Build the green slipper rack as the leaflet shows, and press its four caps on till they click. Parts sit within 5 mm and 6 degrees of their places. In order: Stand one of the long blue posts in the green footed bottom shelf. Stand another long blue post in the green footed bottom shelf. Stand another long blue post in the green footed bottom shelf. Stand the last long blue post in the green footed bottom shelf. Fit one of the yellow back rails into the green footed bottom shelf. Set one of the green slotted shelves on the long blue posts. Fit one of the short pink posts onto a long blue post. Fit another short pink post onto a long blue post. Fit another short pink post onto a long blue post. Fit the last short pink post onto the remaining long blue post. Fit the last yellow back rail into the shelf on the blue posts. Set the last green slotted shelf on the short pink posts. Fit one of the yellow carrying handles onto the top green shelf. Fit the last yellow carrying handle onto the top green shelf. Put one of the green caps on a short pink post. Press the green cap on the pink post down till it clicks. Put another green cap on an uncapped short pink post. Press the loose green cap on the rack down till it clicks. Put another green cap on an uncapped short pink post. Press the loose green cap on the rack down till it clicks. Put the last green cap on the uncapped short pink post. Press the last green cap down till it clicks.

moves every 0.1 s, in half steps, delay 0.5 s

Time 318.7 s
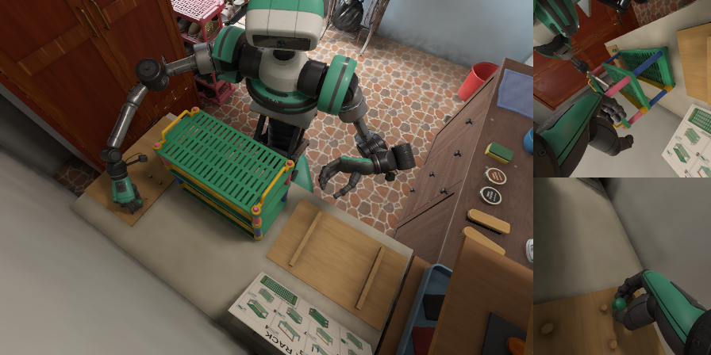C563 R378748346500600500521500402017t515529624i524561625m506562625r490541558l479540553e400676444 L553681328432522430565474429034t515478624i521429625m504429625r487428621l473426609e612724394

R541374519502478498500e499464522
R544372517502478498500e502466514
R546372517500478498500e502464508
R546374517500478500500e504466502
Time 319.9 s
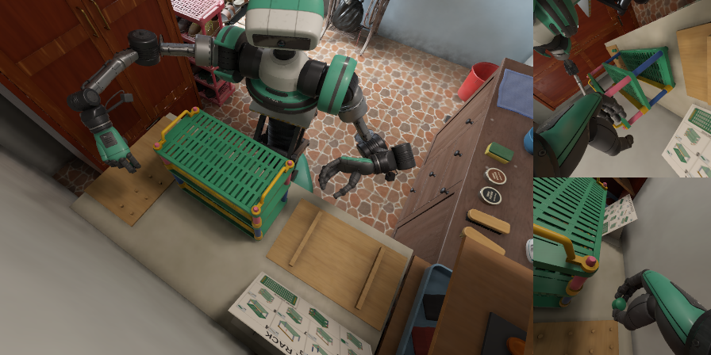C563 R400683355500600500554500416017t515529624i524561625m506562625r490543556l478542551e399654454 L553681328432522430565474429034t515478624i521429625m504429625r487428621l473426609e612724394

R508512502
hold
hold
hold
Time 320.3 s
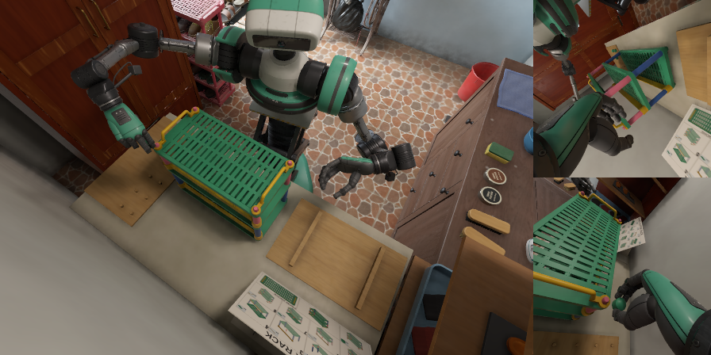C563 R416667362500600500565500424017t515529624i524561625m506562625r490543556l478542551e400650456 L553681328432522430565474429034t515478624i521429625m504429625r487428621l473426609e612724394

R500504504
R500510508
R500516508502498500500
R500516506
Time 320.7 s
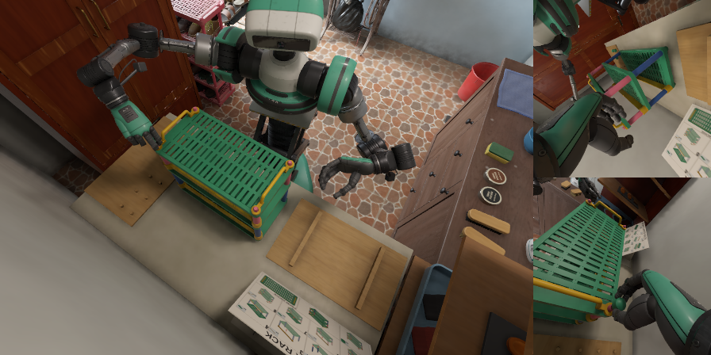C563 R419668363501600500566500425017t515529624i524561625m506562625r490543556l478542551e399650457 L553681328432522430565474429034t515478624i521429625m504429625r487428621l473426609e612724393

R500516502
R500514502
hold
hold
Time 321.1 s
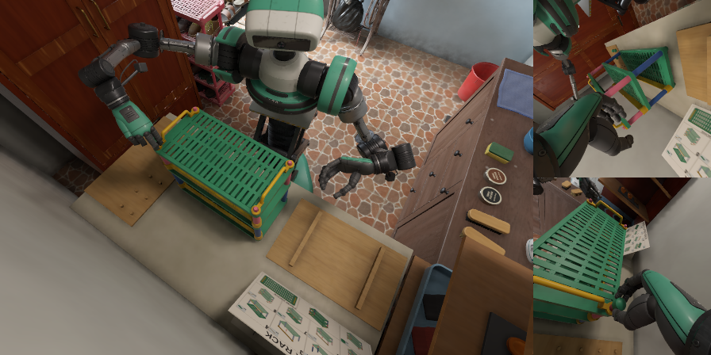C563 R419669364501600500567500425017t515529624i524561625m506562625r490543556l478542551e399651458 L553681328432522430565474429034t515478624i521429625m504429625r487428621l473426609e612724394

hold
Rt501509498i499495499m500496499
Rt501500500i500499500m500499500
Rt500499500i500501500m500501500
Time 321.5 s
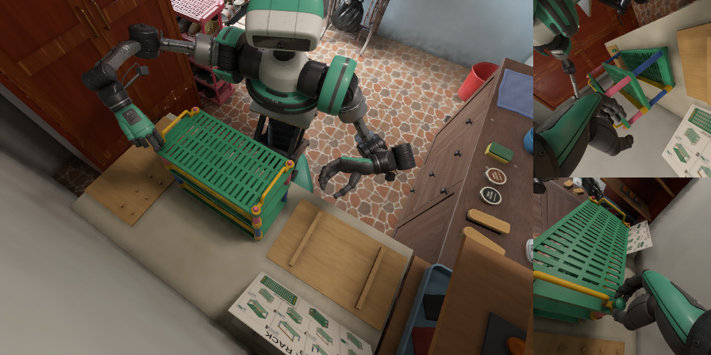C563 R419672365501600501567500426017t515529624i524561625m506562625r490543556l478542551e399652458 L553681328432522430565474429034t515478624i521429625m504429625r487428621l473426609e612724394

R500502500t500499500i500502500m500502500
Rt500499500i500503500m500502500
Rt500498500i500503500m500503500
Rt500495500i500506500m500505500r500498504l501498502
Rt500497500l500499503
Rt500499500r500498507l501498505
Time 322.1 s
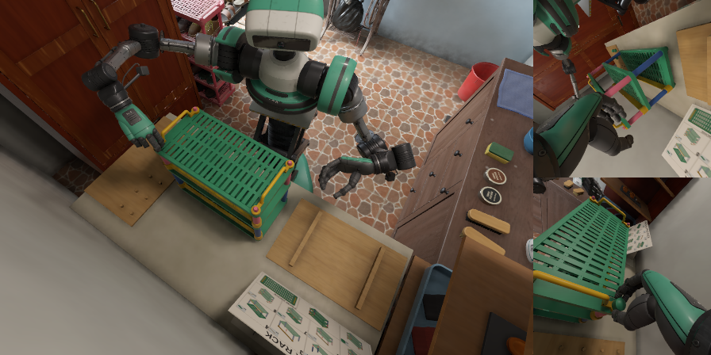C563 R419672365501600501567500426020t515527625i524561626m506563626r490543556l478542551e399652458 L553681328432522430565474429034t515478624i521429625m504429625r487428621l473426609e612724394

Rl500499504
R500494500r500500504
R500484500r500500502l500500502
R500474500r500500502
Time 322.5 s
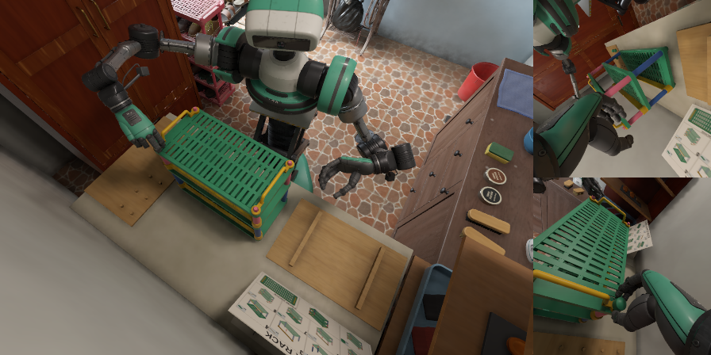C563 R419672365501600501567500426026t515525625i524566626m506566626r490543557l478542552e399652459 L553681328432522430565474429034t515478624i521429625m504429625r487428621l473426609e612724394

R500472500l501500502
R500478500r500500501
R500488500r500500501
Rl500499501
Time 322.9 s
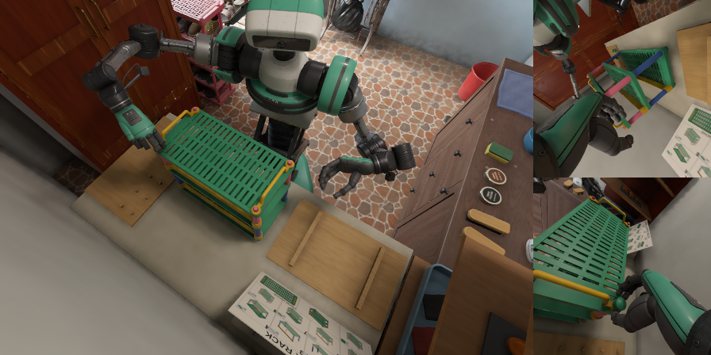C563 R419672365501600501567500426030t515524625i524569626m506569626r490541563l478540557e399652458 L553681328432522430565474429034t515478624i521429625m504429625r487428621l473426609e612724394

hold
Rt500506500i499494500m500494500
hold
Rt500506500i500493500m500494500
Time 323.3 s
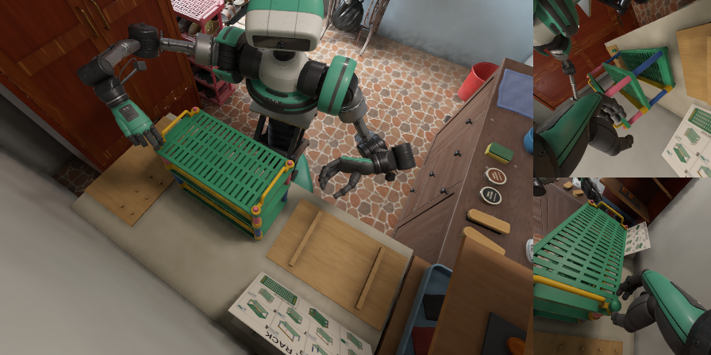C563 R419667365501600501567500426030t515524625i524569626m506569626r490541565l479540559e399651457 L553681328432522430565474429034t515478624i521429625m504429625r487428621l473426609e612724394

Rt500505500i500493500m500494500
Rt500505500i500494500m500494500
Rt500505500i500493500m500494500
Rt500505500i500493500m500494500
Rt500505499i500493499m500494499
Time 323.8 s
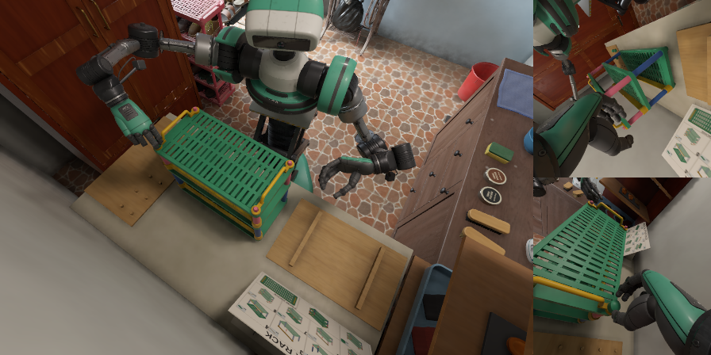C563 R419667365501600501567500426021t515528625i524565626m506565626r490540566l478539560e399650457 L553681328432522430565474429034t515478624i521429625m504429625r487428621l473426609e612724394

Rt499505499m500495499
Rt499505500
R500502500
R500510502
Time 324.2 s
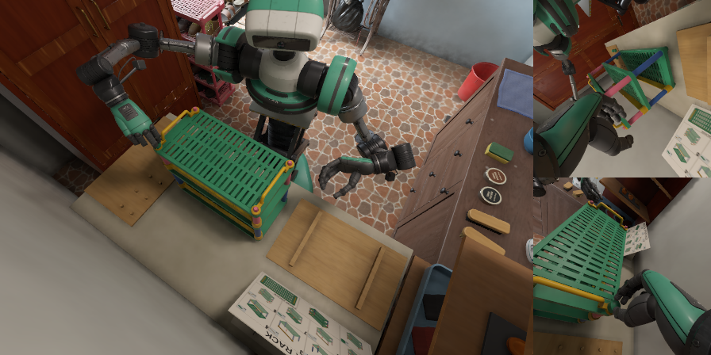C563 R419667365501600501567500426008t515534625i524557626m506557626r490540566l478539560e399650457 L553681328432522430565474429034t515478624i521429625m504429625r487428621l473426609e612724394

R500514502t501505498i499498499m500497499r500500499l501500499
R500520500t501509496i499496498m500495498r500500497l501500497
R498524500t501507497i499495499m500496499
R496530500r500500497l500500497
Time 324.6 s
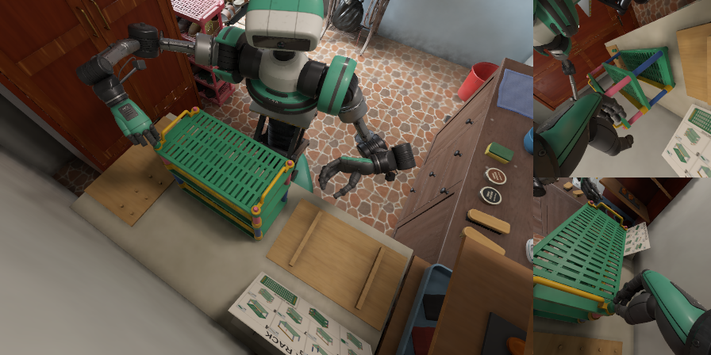C563 R419667365501600501567500426000t515540624i524550625m506551625r490540566l478539560e399650457 L553681328432522430565474429034t515478624i521429625m504429625r487428621l473426609e612724394

R496532500i499497499r500500497
R496536500l500501498
R496538500
Rr500501499l500501499
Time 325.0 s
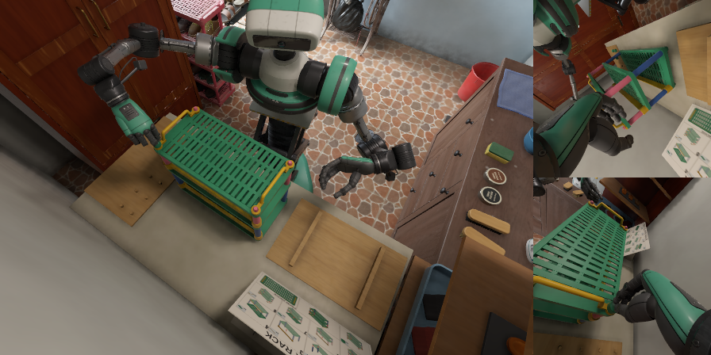C563 R420667365501600500567500426000t515540625i523549625m507550624r490540565l479539559e399651457 L553681328432522430565474429034t515478624i521429625m504429625r487428621l473426609e612724394

R494540498504500498500
hold
hold
R494530500
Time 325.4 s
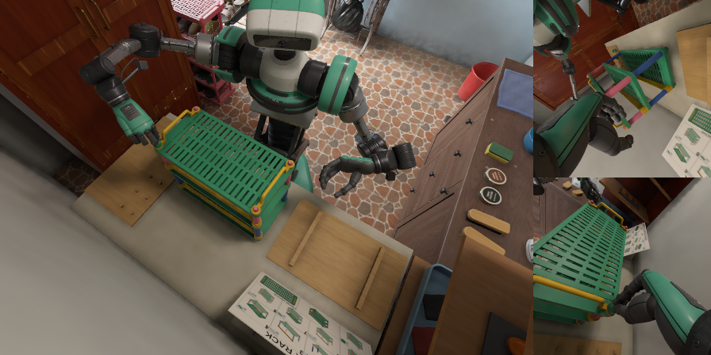C563 R420668365500600499567499426000t515539624i523547624m507550624r490540561l479539555e399651458 L553681328432522430565474429034t515478624i521429625m504429625r487428621l473426609e612724394

R494518500
R494498500e502492500
R496474500e504484492
R498450500e508474488
R502440502t502510497r500501498l500501499
R502452502t502511496m499497498l500501498
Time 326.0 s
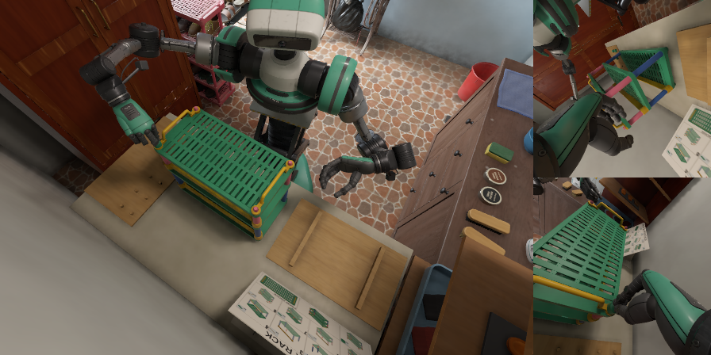C563 R420668365500600499567499426000t515539624i523546624m507550624r490541560l478540554e399651458 L553681328432522430565474429034t515478624i521429625m504429625r487428621l473426609e612724394

R500466500t502512496i499499499m499496498r500501498
Rt502513496i499498499r499501498l500501498
Rt502512496r499501498
R500500500
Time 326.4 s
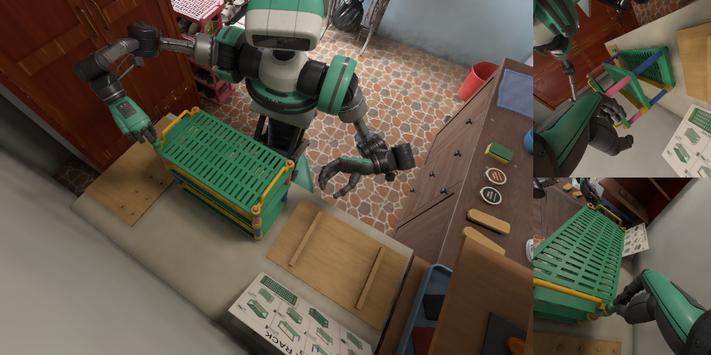C563 R419663365501600501567500426000t514539624i523546624m507549625r490541560l478540554e400649456 L553680328432522430565474429034t515478624i521429625m504429625r487428621l473426609e612723394

Rt502504499i501502500m500499500r500501498l500500499
Rr500500501l501499501
Rt501504499m500500499r500499502l501499502 B499502499
Ri501502500m500500499r500498503l501499503 B495507495
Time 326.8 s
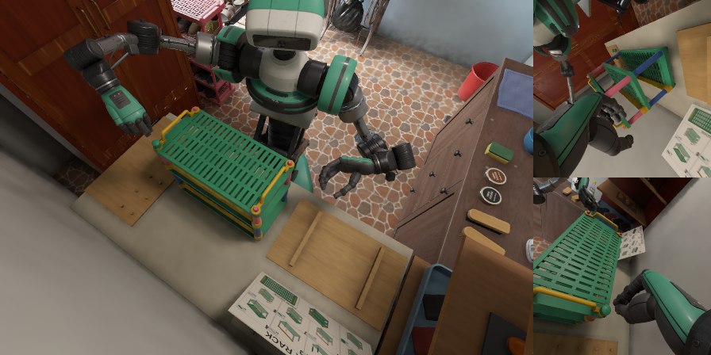C563 R419656365501600501567500426000t514540624i523547624m506549624r490542558l478541552e401646454 L553681328432522430565474429034t515478624i521429625m504429625r487428621l473426609e612724394

Rr500499503 B490513488
Rm500499499l500499502 B485520481
Rm500498499 B482526475
Rm500498500 B478533471
R504498500l501500500 B474537466
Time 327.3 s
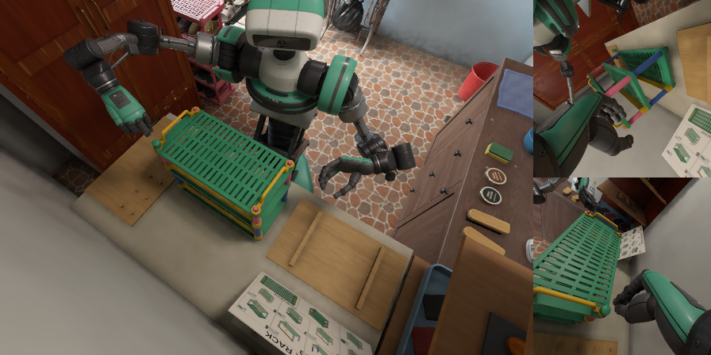C563 R419656365501600501567500426000t514539624i523547624m506549625r490543558l478541552e401646454 L553681328432522430565474429034t515478624i521429625m504429625r487428621l473426609e612724394

Rm500499500 B472541463
Rt501504499r500500501l501500501 B470543460
Ri500503501r500499501 B470545459
Rr500499501 B469545458
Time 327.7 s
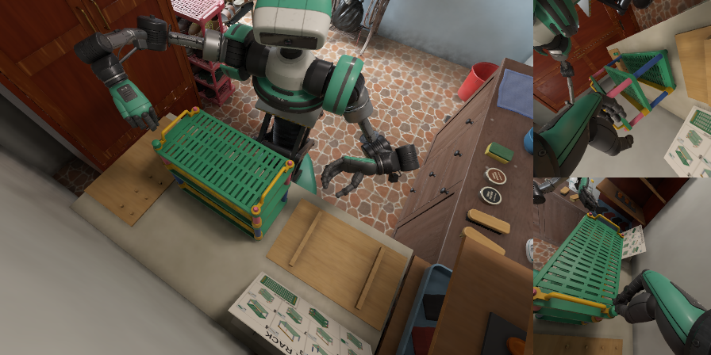C563 R423656372501600501563500423000t514540624i523547625m506550624r490542560l478540555e410646462 L555680329429522433562474426034t515478624i521429625m504429625r487428621l473426609e618724392

Ri500502500 B470544460
Rt501505498 B471542462
B474538465
B477533469
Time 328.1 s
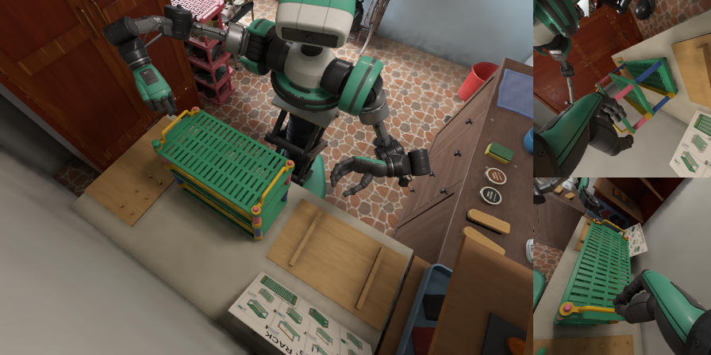C563 R435656386501600501555500417000t514539624i523547625m506549625r490542561l479540555e430646477 L562680330423522441554474420034t515478624i521429625m504429625r487428621l473426609e630724386

Rr500501499l500500499 B481527475
B485521480
B490515486
B495508493
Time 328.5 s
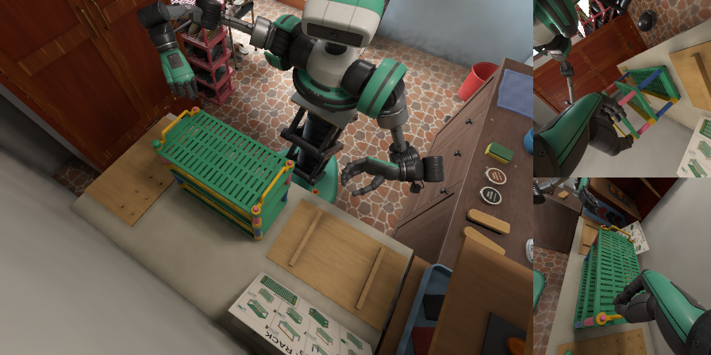C563 R449656400501600500546500411000t514540624i523548625m506550625r490541562l479540556e455646491 L569681330416522450545474414034t515478624i521429625m504429625r487428621l473426609e643724378

hold
hold
Rt500504499i501502500
hold
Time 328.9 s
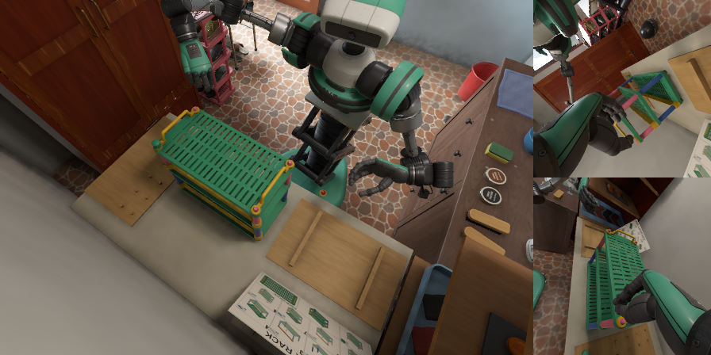C563 R460655409501600500539500408000t514540624i523548625m506550625r490541561l478540555e471646499 L574681330413522456538474411034t515478624i521429625m504429625r487428621l473426609e651724372

hold
hold
hold
hold
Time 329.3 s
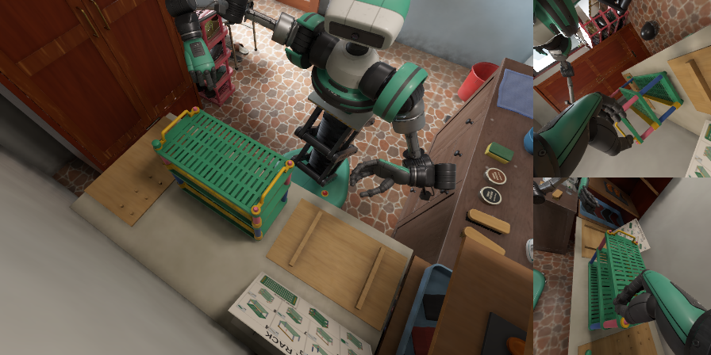C563 R461656410501600500538500407000t514540624i523548625m506550625r490542561l478540555e474646500 L574681329412522457537474411034t515478624i521429625m504429625r487428621l473426609e652724371

hold
hold
R498508506
R492522512500502500500
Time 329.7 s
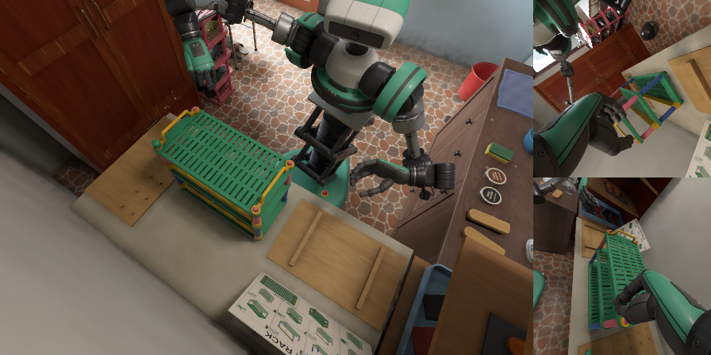C563 R461656410501600500538500407000t514540624i523547625m506550625r490542561l478540555e474646500 L574681330412522457537474411034t515478624i521429625m504429625r487428621l473426609e652724371

R483544526500504500500t501503499i501504501m500501500r500499501l501500501
R475562537500504500500t501501499i501507501m500503500r500499503l500500502
R469578547500506500500t500494500i502513501m500509500r500499505
R467588551500506500500t500498500i502509501m500504500r500499503l500500502
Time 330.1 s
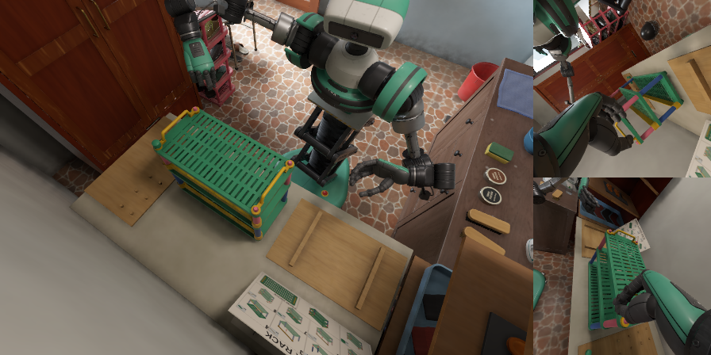C563 R461656410501600500538500407000t514540624i523547625m506550625r490542561l478540555e474646500 L574681330412522457537474411034t515478624i521429625m504429625r487428621l473426609e652724371

R463594549500506502500t500494500i500509499m500507500r500500502
R461596545500506500500t501498500i499503499m500503500l500500502
R455598533500508500500t501493500i499506499m500508500
R449602521500508500500t501497500i500502500m500503500e506522518
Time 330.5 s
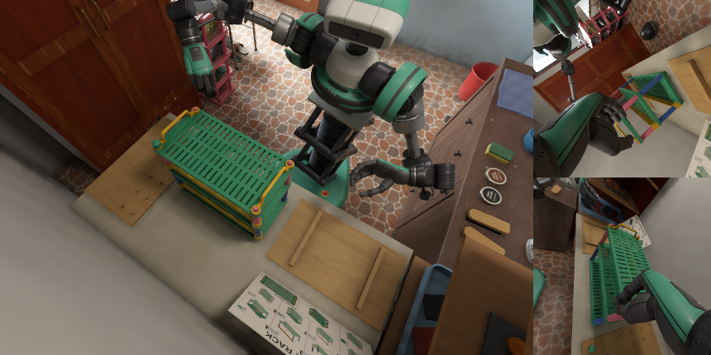C563 R458664414501600500536500407000t514540624i523549625m506551625r490541562l479540556e474650505 L574681329412522457537474411034t515478624i521429625m504429625r487428621l473426609e652724371

R442606504500508502500t500493500i500507500m500507500l501499501e496514500
R436608490500508502500t500497500i500503500m500503500e490510484
R433610478500508502500t500492500i500508500m500508500
R431608472500508502500t500497500i500503500m500503500
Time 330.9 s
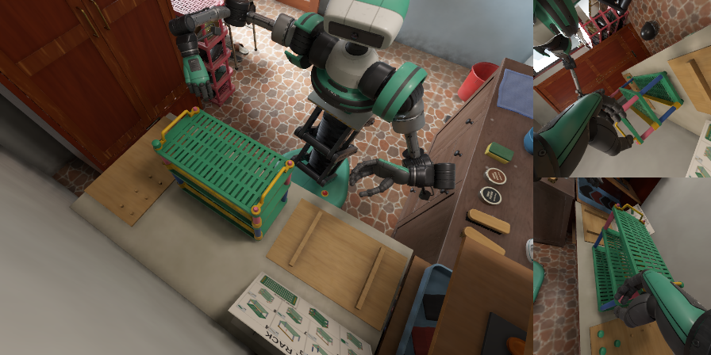C563 R451682424501600500532500405010t514535624i524560625m506559625r490540566l478540558e476659516 L574681330412522457537474411034t515478624i521429625m504429625r487428621l473426609e652724371

R441610474500508502500t500493500i500506500m500506500
R453612479500508502500i500504500
R472604487
R488588494500504502500e496518482
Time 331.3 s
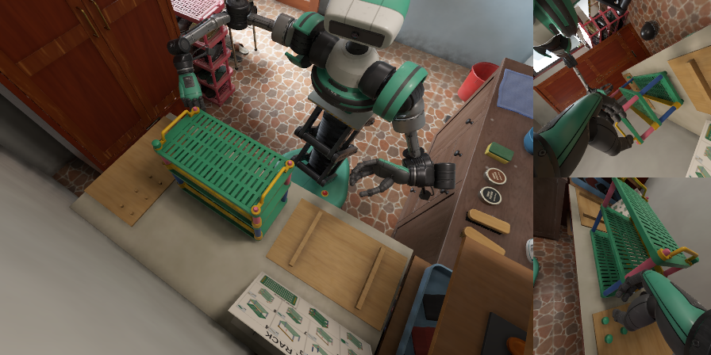C563 R440703426501600500527500404022t515528624i524565625m506566625r490540566l479539560e476663517 L574681330412522457537474411034t515478624i521429625m504429625r487428621l473426609e652724372

R498562498
R500538500
R502518500
R502506500
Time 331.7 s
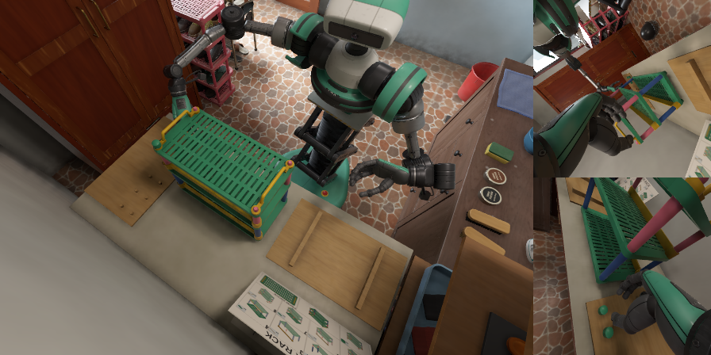C563 R428725421501600501522500402035t515522624i524572625m506572625r490540566l479539560e472667507 L574681329412522457537474411034t515478624i521429625m504429625r487428621l473426609e652724371

hold
hold
R502506496
R504514494
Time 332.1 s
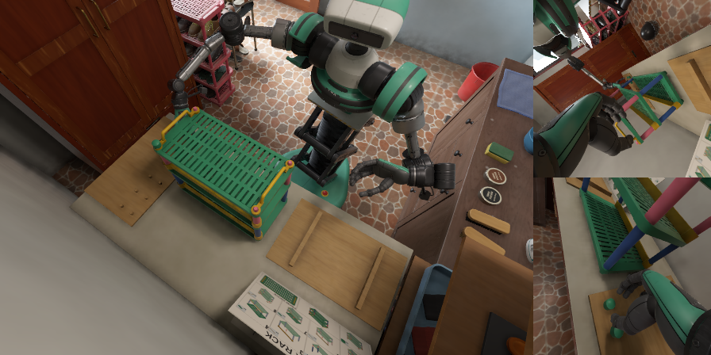C563 R426739420500600501520501402038t515520624i524573625m506573625r490540566l479539560e471671504 L574681330412522457537474411034t515478624i521429625m504429625r487428621l473426609e652724371

R504528492t500505500i499498500m500498500l500500499
R504536492500498500500t500502500i500499500l500501500
R502534494t500503500i500499500
R502524498t501508499i500496500m500496499r500500498l500500498
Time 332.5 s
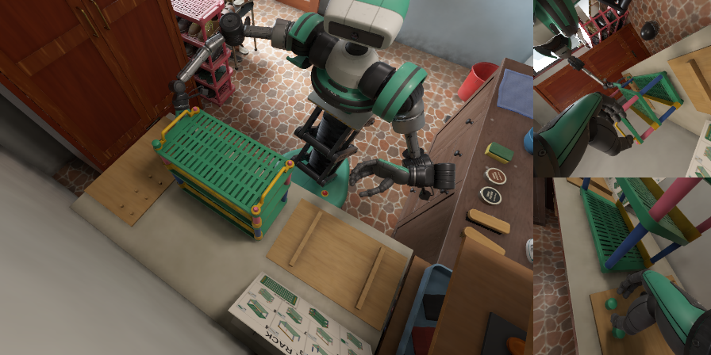C563 R426740420500600500520500402038t515520624i524573625m506573625r490540566l479539560e471671504 L574681330412522457537474411034t515478624i521429625m504429625r487428621l473426609e652724371

R500512500t500499500i500499500m500500501r500500501l500499500
Rm500501500r500500501
R500500500r500500501l500500501
Rt500501501i500498500m500497500
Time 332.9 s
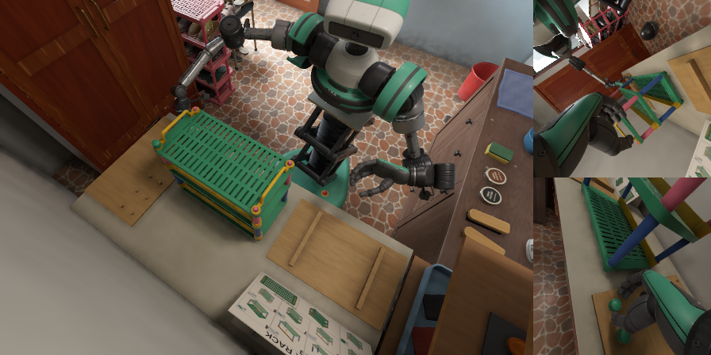C563 R427746419500600501521501402033t515523624i524572625m506571625r490540566l479539560e471673502 L574681330412522457537474411034t515478624i521429625m504429625r487428621l473426609e652724371

Rt500504500i500496500m500496500
Rt500505500i500496500m500496500
Rt500505500i500496500m500495500
Ri500496500
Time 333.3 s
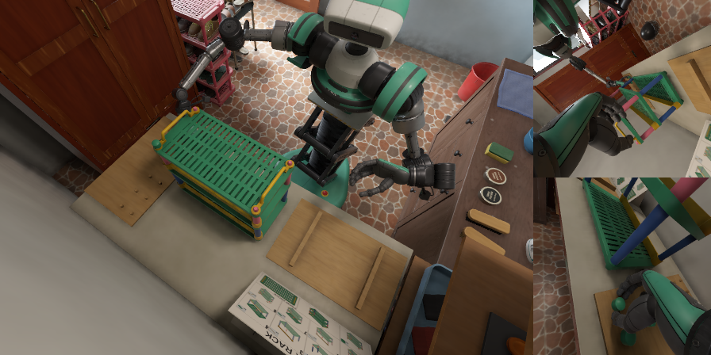C563 R427749419500600500521500402032t515523624i524570625m506571625r490540566l479539559e471674501 L574681330412522457537474411034t515478624i521429625m504429625r487428621l473426609e652724371

Rt500504500i500496500m500495500
Rt500499500i500496500m500499500
Rt500501500i499500500
Rt501508498i499498499m500497499r500500499l501500499
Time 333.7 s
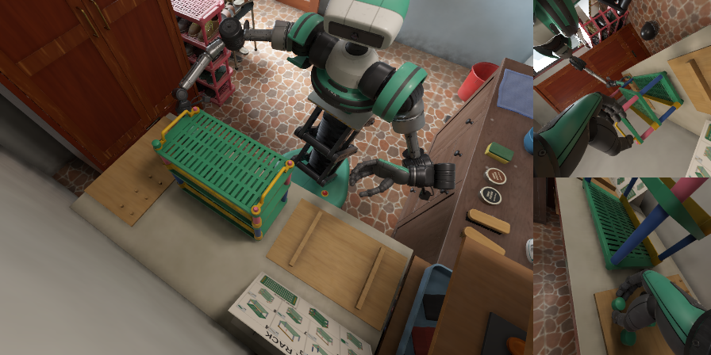C563 R427749419500600500521500402025t515527624i524567625m506567625r490540566l478539560e471674501 L574681330412522457537474411034t515478624i521429625m504429625r487428621l473426609e652724371

Rt501516495i499495498m500494497r500500497l501500497
Rt502518495i499492498m499492497
Rr500500497l501500497
Rm500491497r500500497l501501497
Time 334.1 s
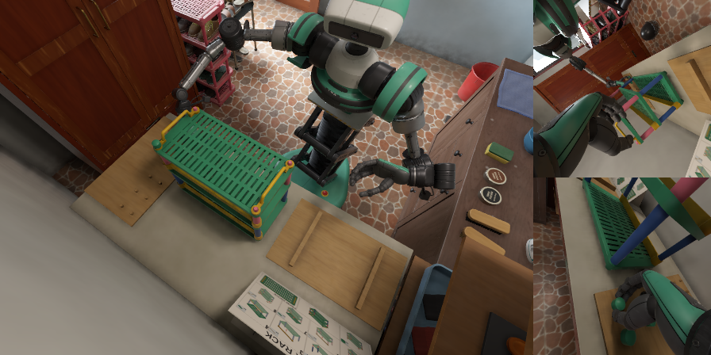C563 R427749419500600500521500402021t515528625i524563625m506563625r490540566l478539560e471674501 L574681330412522457537474411034t515478624i521429625m504429625r487428621l473426609e652724371

Rt501515495i499491497r500500497
Rr500500497l500500498
Rr500500497l500500498
hold
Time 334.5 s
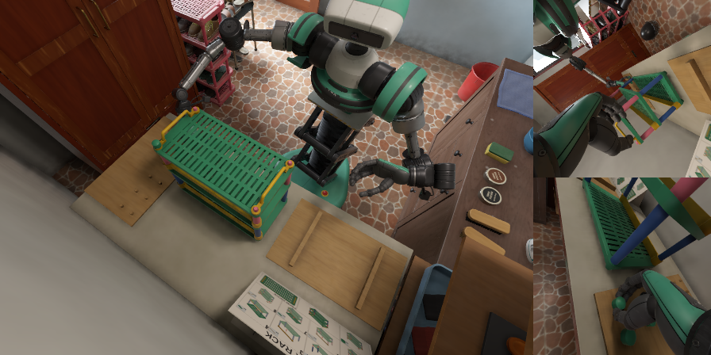C563 R427749419500600500521500402017t515531624i523563625m506563625r490540563l479539557e471674501 L574681330412522457537474411034t515478624i521429625m504429625r487428621l473426609e652724371

hold
R498498500i499493498m499492497r500501498l500501499
hold
hold
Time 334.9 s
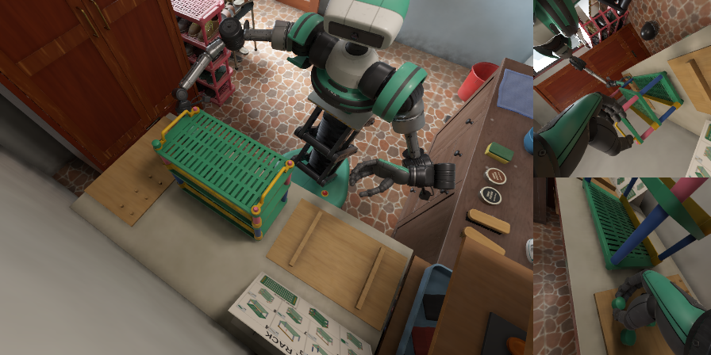C563 R427749419500600500521500402017t515531624i524563625m507562625r490540560l479540554e471674501 L574681330412522457537474411034t515478624i521429625m504429625r487428621l473426609e652724371

Rr499501499l500501499
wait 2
R500488502r500502499
R500472502
R500448500498498500500
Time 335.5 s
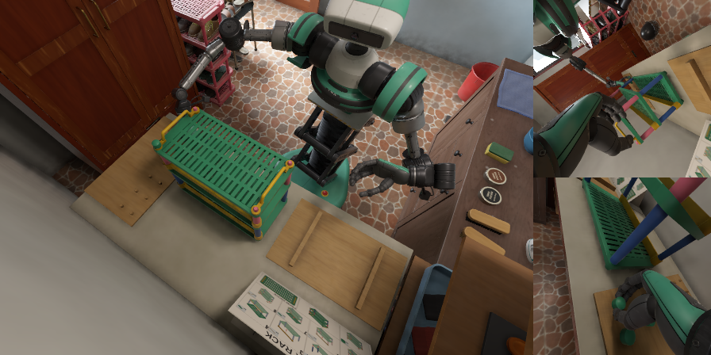C563 R427749419500600500521500402017t515531624i524563625m506562625r490541556l478541551e471674501 L574681330412522457537474411034t515478624i521429625m504429625r487428621l473426609e652724371

R502428500500496500500e500472508
R502400500500494500500e500464508
R502380500500490500500e502464508
R502368500500490500500e502466504
R502366500500490500500e500466496
R500364500500490498500e498462484
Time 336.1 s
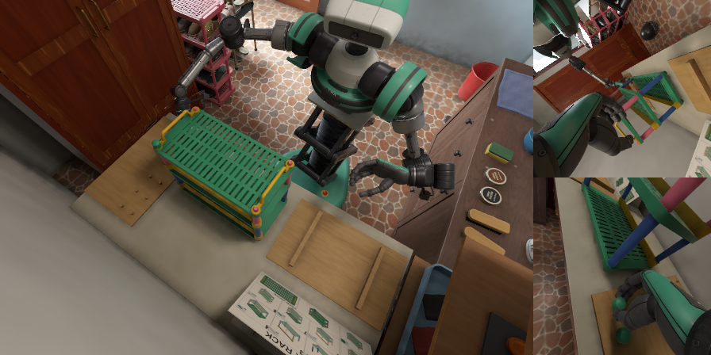C563 R427744419500600500522500402017t515531624i524563625m506562625r490543556l478542551e471673503 L574681330412522457537474411034t515478624i521429625m504429625r487428621l473426609e652724371

R500364498502488498500e501462476
R504364494502488500500e501458468
R512368490500488500500e501452464
R523370477500488500500
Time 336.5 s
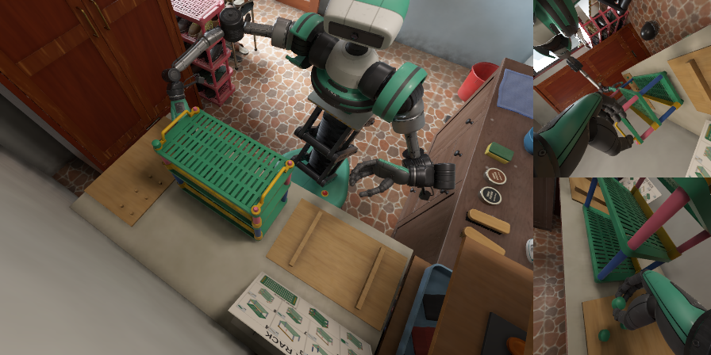C563 R427722419499600500527500404017t515531624i524563625m506562625r490543556l478542551e471666504 L574681330412522457537474411034t515478624i521429625m504429625r487428621l473426609e652724371

R535376463500490500500
R551394447502490500500
R560414440502490500500
R560452436500490500500
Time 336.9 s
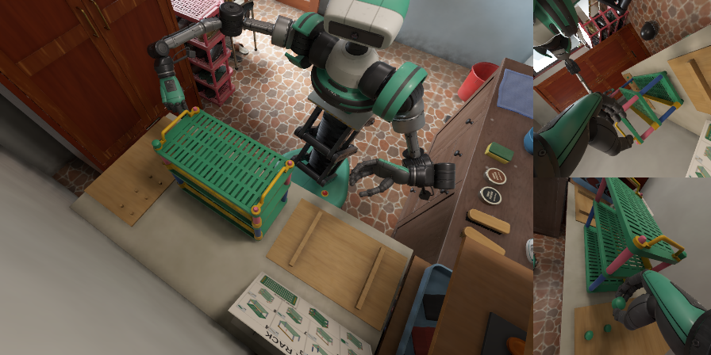C563 R427694418500600500534500406017t515531624i524563625m506562625r490543556l478542551e471658501 L574681330412522457537474411034t515478624i521429625m504429625r487428621l473426609e652724371

R554486443500492500500e505488474
R535514463e500500490
R516520484e498502500
R502516498
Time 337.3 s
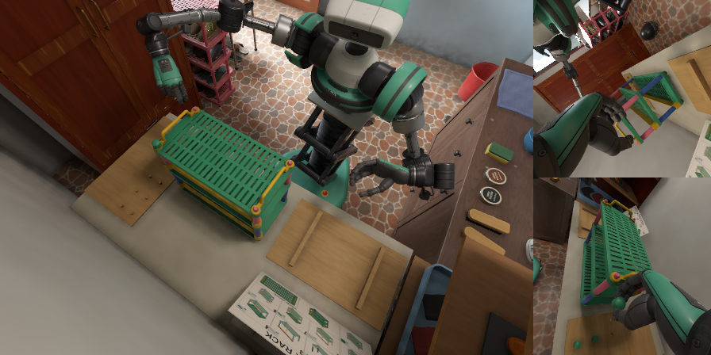C563 R434670412499600500541500409017t515531624i524563625m506562625r490543556l478542551e472649492 L574681330412522457537474411034t515478624i521429625m504429625r487428621l473426609e652724371

hold
Rt503515495i498492497
hold
hold
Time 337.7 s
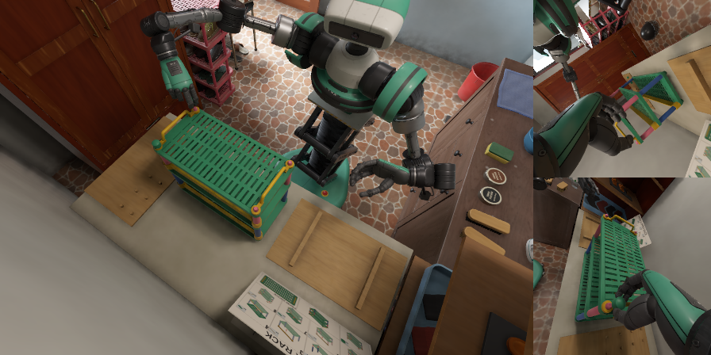C563 R444665401499600501546501411017t515531624i524563625m506562625r490543556l478542551e473645485 L574681329412522457537474411034t515478624i521429625m504429625r487428621l473426609e652724371

R500504502502500498500
R500508506504500498500
R500514506506500498500
R500518506504500498500
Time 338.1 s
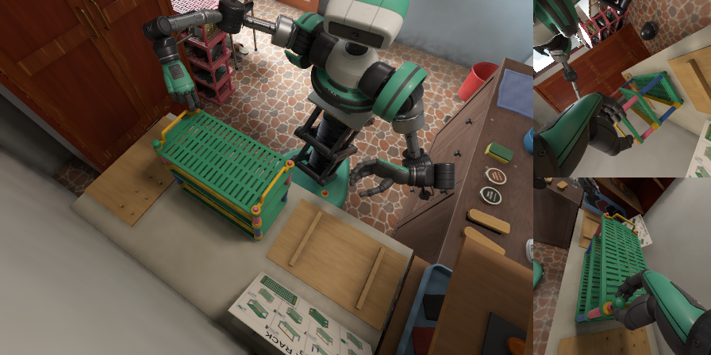C563 R444667401499600501546501411017t515531624i524563625m506562625r490543556l478542551e473646486 L574681330412522457537474411034t515478624i521429625m504429625r487428621l473426609e652724371

R500520504t501515496i499492498
R500516502
hold
R500504500
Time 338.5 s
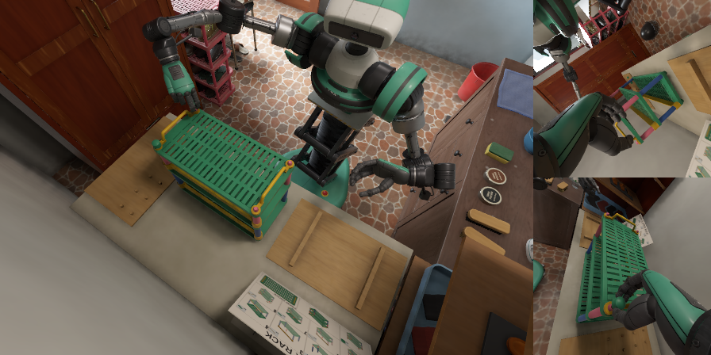C563 R445667401500600502546502411017t516531624i523563625m506562625r490543556l478542551e473646486 L574681330412522457537474411034t515478624i521429625m504429625r487428621l473426609e652724371

R500500500
hold
hold
Rt500508498i499496499m500496498
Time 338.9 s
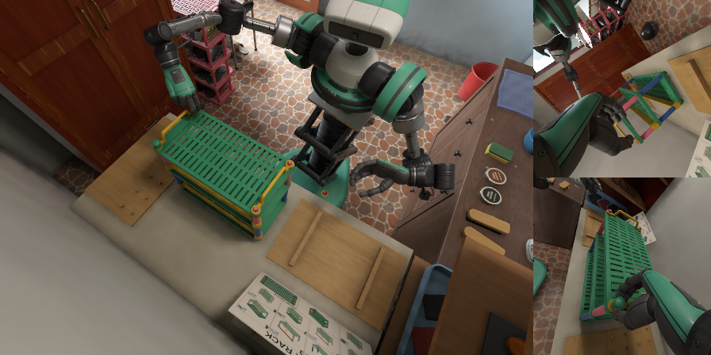C563 R444671402501600504546503411017t516531624i524563625m506562625r490543556l478542551e472648487 L574681330412522457537474411034t515478624i521429625m504429625r487428621l473426609e652724371

Rt501500500i500499500m500499500
Rt500499500i500501500m500501500
Rt500499500i500502500m500502500
Rt500499500i500502500m500502500
Rt500498500i500503500m500503500
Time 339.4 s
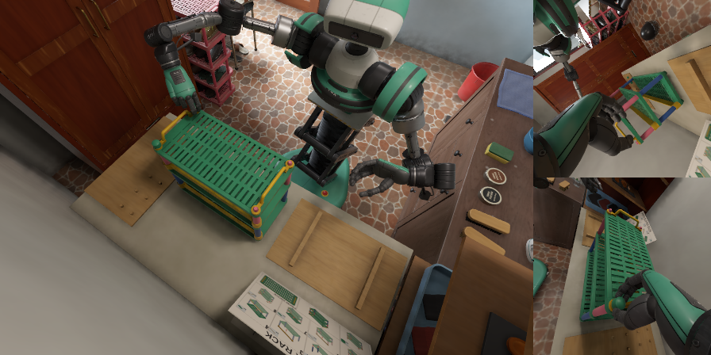C563 R444672402501600504546503411017t516530624i524563625m506562625r490543556l478542551e472648487 L574681330412522457537474411034t515478624i521429625m504429625r487428621l473426609e652724371

Rt500496500i500504500m500505500r500498504l500499503
Rr500499504
Rt499498500r500498507l501498506
hold
